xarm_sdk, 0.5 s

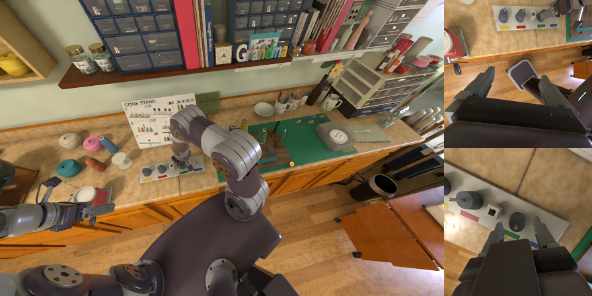R 471 -118 65, 29 5 -96, 17 -99 0, 63. L 361 224 278, 12 -42 -90, -69 -68 22, 94. Base. Head -38 56. Camera 0 -43 827, 44 -35 -83, -62 -79 0
right.set_servo_cartesian([470.8, -117.7, 65.0, 179.9, -17.1, 9.9])
right.set_gripper_position(574)
left.set_servo_cartesian([360.7, 223.7, 278.0, 166.2, -22.0, -40.2])
left.set_gripper_position(850)
base.move(0.0, 0.0, 0.0)
head.move(-38.2, 56.0)

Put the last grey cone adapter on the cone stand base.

right.set_servo_cartesian([423.2, -208.3, 104.1, 180.2, -17.1, -3.2])
left.set_servo_cartesian([360.3, 223.3, 278.2, 166.3, -22.0, -40.2])
base.move(-0.1, 0.0, 0.0)
